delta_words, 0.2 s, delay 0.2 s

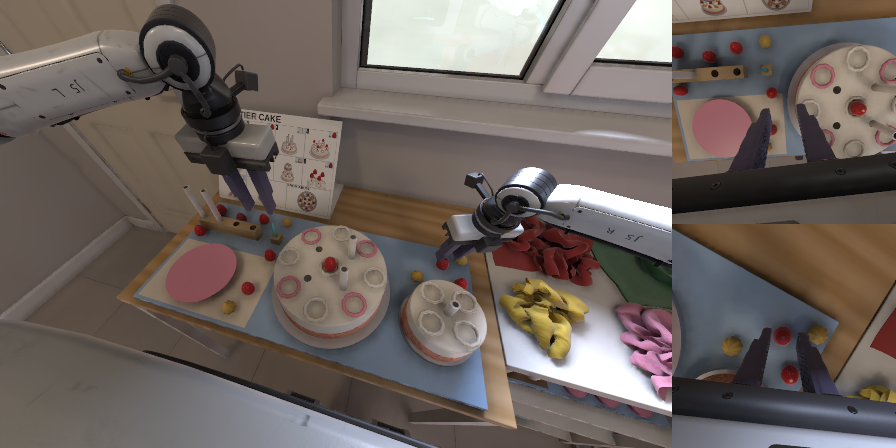R 289 481 321, -2 98 21, 100 0 8, 36. L -153 311 327, 3 99 13, 98 0 -19, 36. Base. Camera 553, 0 75 66, 100 0 0

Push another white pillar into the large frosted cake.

R right 0 tipaway 0 L left 84 down 6 away 56 ccw 3 B500500500
